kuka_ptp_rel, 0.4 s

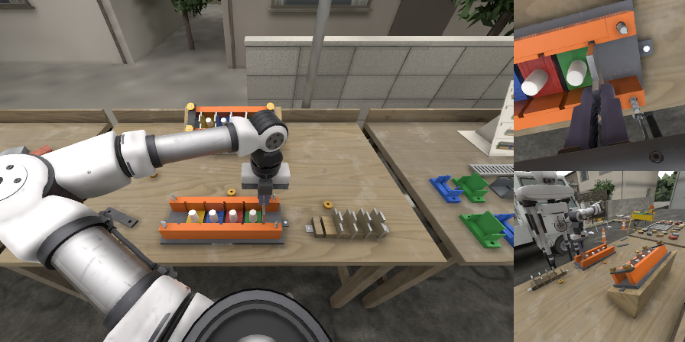R joints -66 106 80 132 72 86 -67, 584 -19 126, 0 0 -100, 0 -100 0, 5. Torso joints 598. Base. Head 0 45. Camera 251 0 572, 71 0 -71, 0 -100 0

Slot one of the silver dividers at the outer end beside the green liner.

PTP_REL {A1 0.17, A2 -0.50, A3 1.35, A4 0.40, A5 1.28, A6 -0.73, A7 -0.28}
GRIP(0.0)
